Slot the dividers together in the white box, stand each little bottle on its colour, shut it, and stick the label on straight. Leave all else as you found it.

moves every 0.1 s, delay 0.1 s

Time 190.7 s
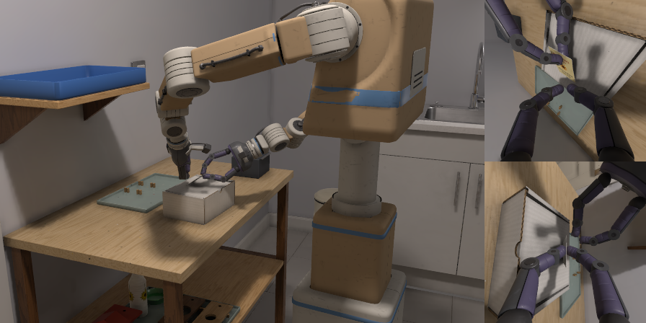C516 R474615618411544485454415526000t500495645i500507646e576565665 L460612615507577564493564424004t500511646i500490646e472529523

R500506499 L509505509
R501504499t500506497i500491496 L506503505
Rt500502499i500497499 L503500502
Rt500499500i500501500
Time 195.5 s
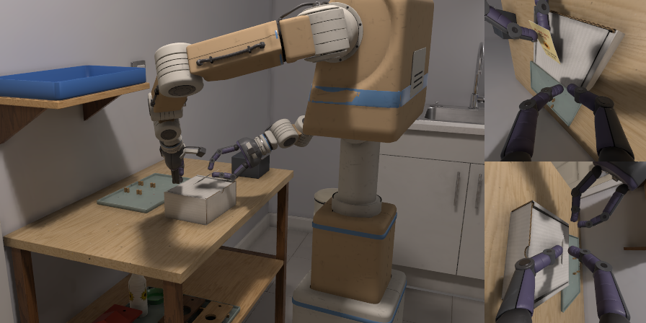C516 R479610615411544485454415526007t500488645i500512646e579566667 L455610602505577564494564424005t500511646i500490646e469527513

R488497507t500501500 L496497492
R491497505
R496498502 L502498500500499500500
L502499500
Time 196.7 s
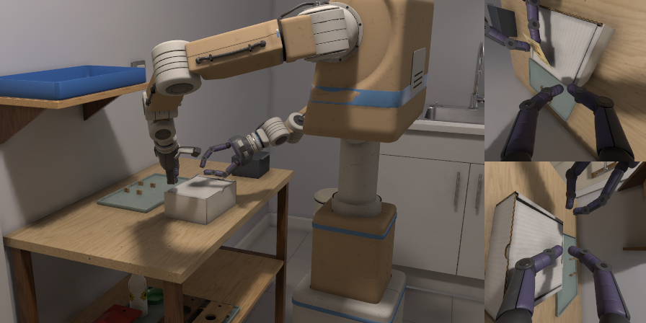C516 R474609617411543485454415526007t500488645i500512646e576564667 L453610599504577564494564424005t500511646i500490646e469525509

L501498500
hold
R502499500t500501500 L503499503
R502500500500499500500 L506500509
R502502500 L510500517
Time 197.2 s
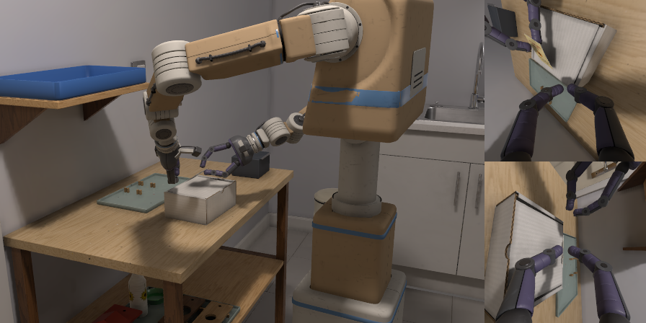C516 R474609617411543485454415526007t500488645i500512646e576564667 L454610599505577564494564424005t500511646i500490646e469526510

R503504501500499500500 L513501525
R503505500 L515502528
R503506500500499500500 L515502527500500500500
R503506500500499500500 L513503522
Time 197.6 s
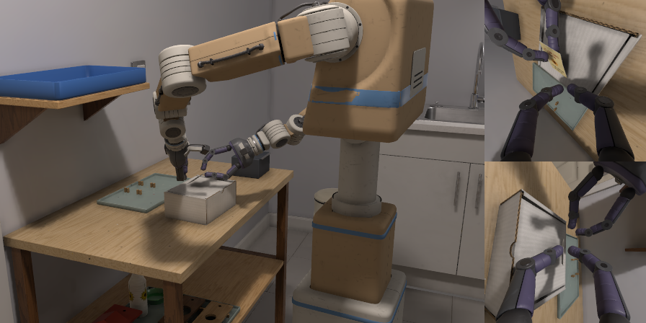C516 R475612617412544483453415525006t500489645i500512646e576565667 L459611611505577564494564424005t500511646i500490646e470528518

R502508499e497499498 L512505516
R501508499 L510505511
R501505500 L508504507
R501504499 L508505505
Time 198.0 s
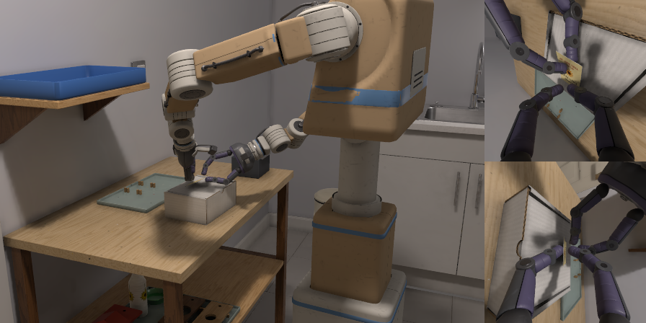C516 R475616617412544482453415525006t500489645i500512646e576565666 L464614618505577564494564423005t500511646i500490646e473531525

R501501499 L511506503
L511508502
L508508500
L504508499
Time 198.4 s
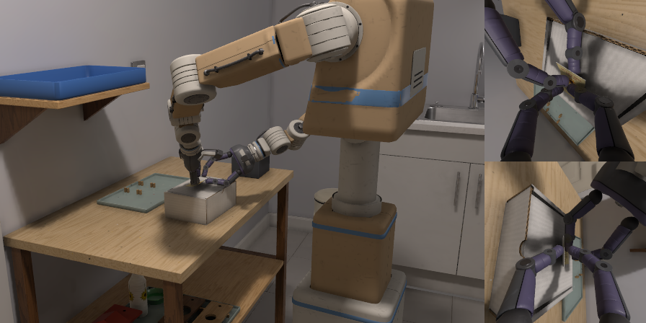C516 R475617617412544482453415525006t500489645i500512646e576565666 L467617619505577564494564424005t500511646i500490646e475533527

L502508498
L502508497
Rt500502499 L502507497
L502506498t500506502
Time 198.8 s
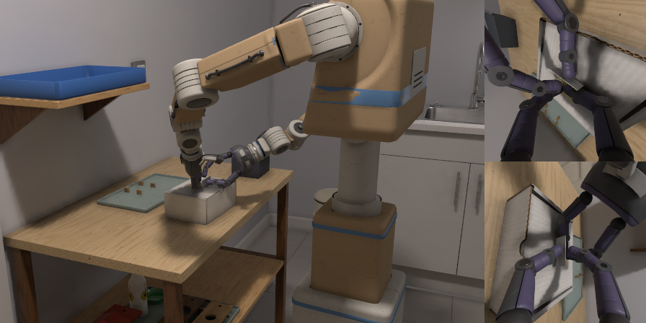C516 R475617617412544483453415525009t500487647i500512646e576565666 L468621619505577564494564424000t500505643i500490646e476536528

Rt500504498 Lt500509504
Rt500505498 Lt500511505
Lt500512506
Rt500506497 Lt500514506
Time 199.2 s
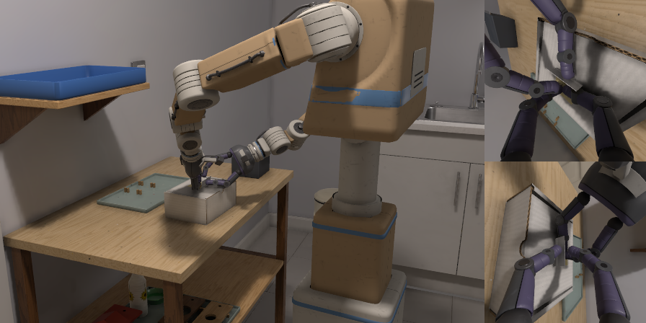C516 R475617617412544482453415525010t500486647i500512646e576565666 L468621619505576564494565424000t500504643i500489646e476536528

Rt500507497 Lt500515506
Lt500516506
Rt500507497 Lt500517507
Rt500507497 Lt500518507
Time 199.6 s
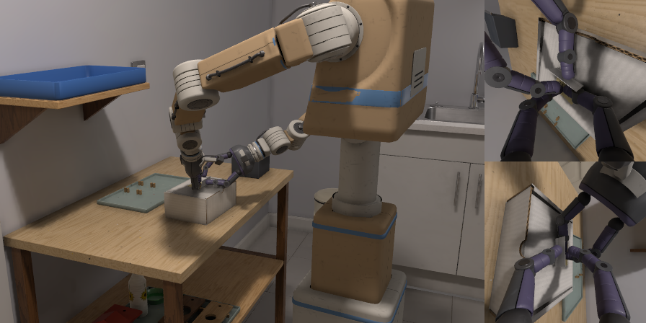C516 R475617617412544482453415525009t500487646i500512646e576565666 L468621619505576564494565424000t500505643i500489646e476536528

Rt500508497 Lt500519507
Lt500520507
R502497499 Lt500521507
R503497498 Lt500521507
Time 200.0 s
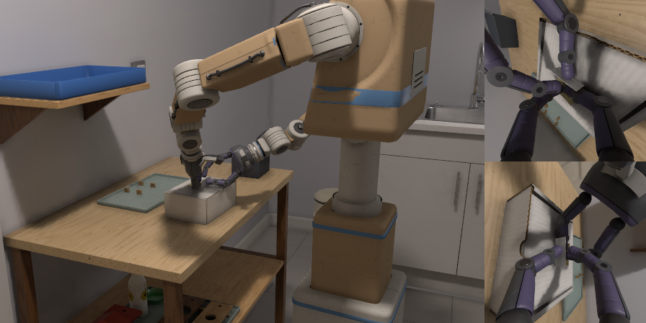C516 R475617617412544482453415525008t500488646i500512646e576565666 L468620619505576565494565424000t500506644i500490646e476536528

R506498498t500508497 Lt500522507
R508497497t500506498 Lt500523506
R511499496t500496501 Lt500523506
R515499493t500493502i500501500 Lt500523506
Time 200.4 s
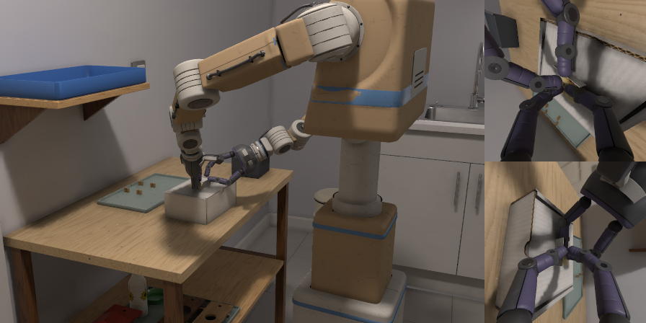C516 R478616616412544482453415525001t500494644i500512646e577566666 L468620619505576565494565424002t500508645i500490646e476536528

R516498492t500494502 Lt500523506
R514498493t500496501
R510498495 Lt500523506
hold
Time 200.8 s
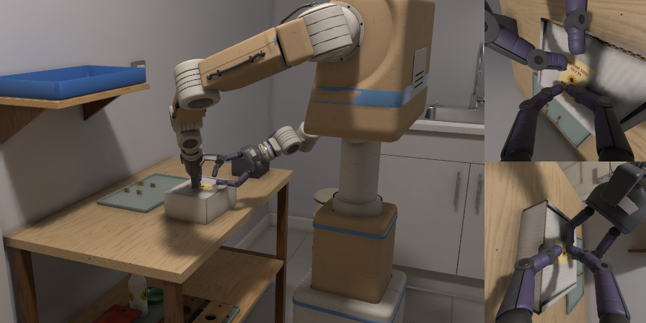C516 R484616613412544482453415525009t500487646i500513646e581567666 L468620619505576565494565424003t500509645i500490646e476536528

hold
hold
R501499499
R502499500t500495500i500505500 L501506497
R506497504 L501500497
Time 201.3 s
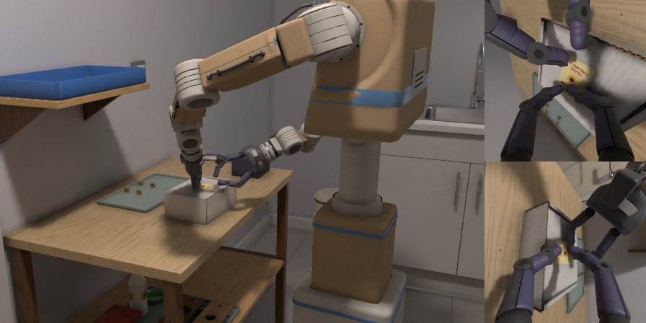C516 R484616613412544482453415525011t500486646i500513646e581567666 L468620619505576565494565424003t500509645i500490646e476536528

R511495511t500494500i500506500 L502494498e497493501
R519492519t500485500i500516500e514490522 L502490498
R527489526t500485500i500516500e521485528 L503488498t500515503
R530487531i500512500 L507491496t500508502
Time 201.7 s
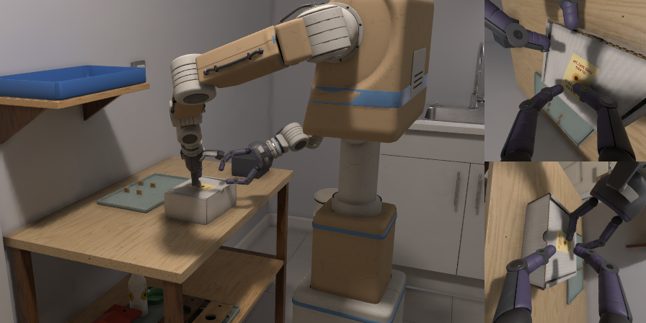C516 R490613620412544482453415525035t500473646i500525646e586565672 L468617620505577564494564424017t500523649i500490646e475533528

R532487533 L512495494t500500501
R530487533 L515498493t500491498
R526489530 L516500493t500485496
R520492523 L512506494t500487496
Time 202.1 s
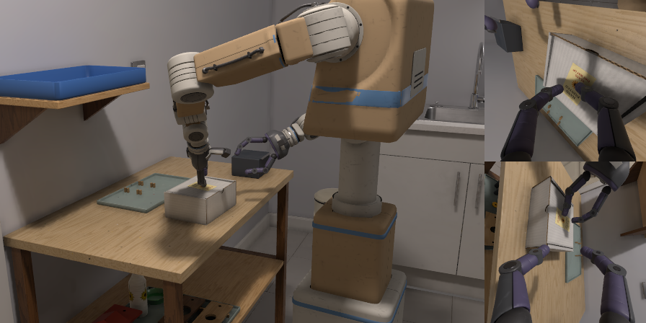C516 R504608635412544482453415525050t500466646i500533646e599557684 L473615618505577564494564424016t500522649i500490646e474532525

R513494514 L507512497t500492497
R506497506 L504512498t500496499
R501498501 L501509498
L501506497
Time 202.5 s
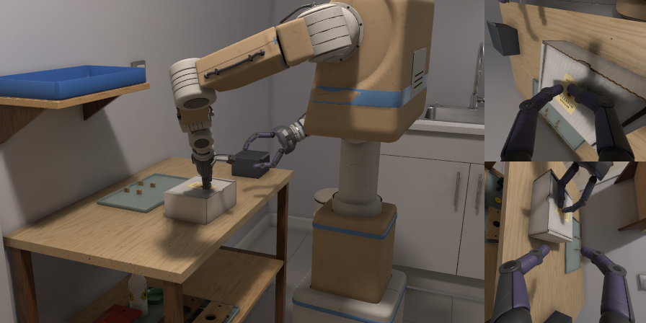C516 R509607640412544482453415525050t500466646i500533646e606551688 L476620617505577564494564424003t500509645i500490646e475536524

L501503498
Lt500505502
R501499499 L501500499t500507503
L501494500t500508503
L500488500t500509503
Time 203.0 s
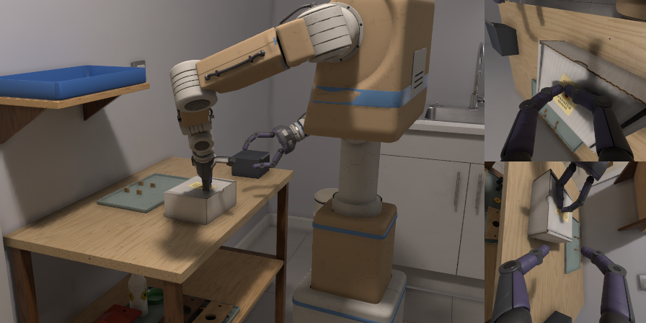C516 R508607640412544482453415525050t500466646i500533646e606551688 L476621616505577564494564424000t500506644i500490646e475536524

L495486502t500507502
L489487505t500500501
L481492509t500497499
L476498512t500496499
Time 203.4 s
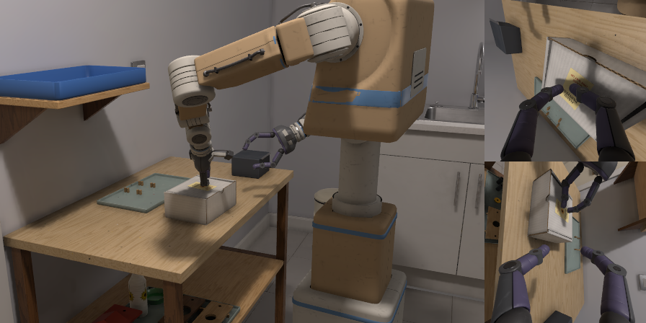C516 R508607640412544482453415525050t500466646i500533646e606551688 L474616618505577564494564424008t500514647i500490646e474534525

L481504510
L489508505
L495510500
L499510496
